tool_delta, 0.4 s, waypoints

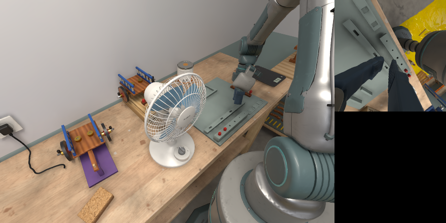R 317 536 600, -5 95 -31, -17 -31 -94, 17. Base. Camera 658, -3 70 71, 100 4 0

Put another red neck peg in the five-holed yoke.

R452610541500514456500 B500500500
